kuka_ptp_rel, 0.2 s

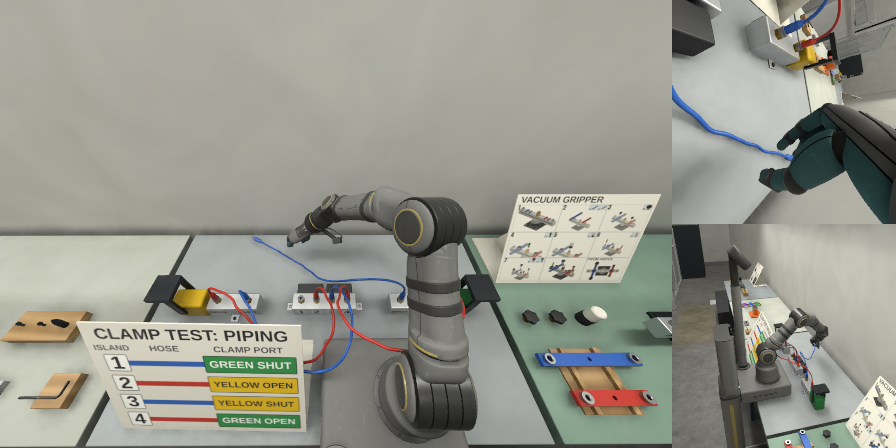R joints 1 40 29 96 41 37 -135, 475 287 85, 35 20 -91, -43 90 3, 16, tips 13 19 105, 13 59 105, 6 36 62. Torso joints 580. Base. Camera 18 159 700, 66 0 -75, -1 -100 0

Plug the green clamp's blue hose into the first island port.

PTP_REL {A1 -3.89, A2 7.28, A3 1.59, A4 -8.74, A5 -2.61, A6 -0.85, A7 -4.38}
GRIP(16.2)
